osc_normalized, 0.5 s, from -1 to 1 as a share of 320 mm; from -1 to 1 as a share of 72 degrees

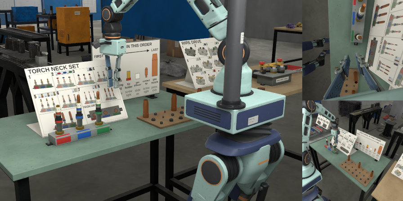R 504 189 213, 1 1 -100, 95 32 1, 21. Base. Camera -822 1045 586, 75 -60 -28, -62 -78 0

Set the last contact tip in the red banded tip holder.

[-0.068, -0.438, -0.076, -0.001, 0.000, 0.288, 0.69, 0.000, 0.000, 0.000]
